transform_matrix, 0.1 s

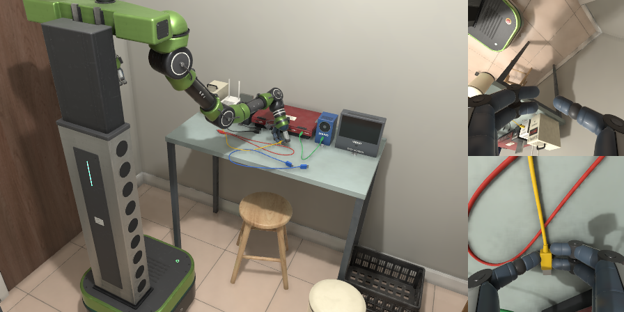R 591 -490 0, 2 -10 -100, 60 80 -6, 11, tips 0 -14 129, 12 14 129, -12 14 131. L 441 341 200, 19 -24 -95, 78 62 0, 18, tips 0 18 129, 12 -17 130, -12 -17 130. Base. Camera -1054 -1040 1003, 76 37 -53, 46 -89 2
right matrix: -0.800 0.600 0.021 0.591 0.596 0.798 -0.096 -0.490 -0.074 -0.064 -0.995 0.000; gripper: 0.011; thumb: 0.000 -0.014 0.129; index: 0.012 0.014 0.129; middle: -0.012 0.014 0.131
left matrix: -0.593 0.781 0.193 0.441 0.743 0.624 -0.243 0.341 -0.310 0.000 -0.951 0.200; gripper: 0.018; thumb: 0.000 0.018 0.129; index: 0.012 -0.017 0.130; middle: -0.012 -0.017 0.130
base: 0.000 0.000 0.000

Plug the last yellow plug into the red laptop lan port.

right matrix: -0.800 0.599 0.021 0.590 0.595 0.798 -0.092 -0.490 -0.072 -0.061 -0.996 -0.004; gripper: 0.000; thumb: 0.000 -0.005 0.123; index: 0.012 0.007 0.127; middle: -0.012 0.006 0.127
left matrix: -0.593 0.781 0.194 0.441 0.743 0.624 -0.241 0.340 -0.309 0.001 -0.951 0.201; index: 0.012 -0.017 0.131; middle: -0.012 -0.017 0.131
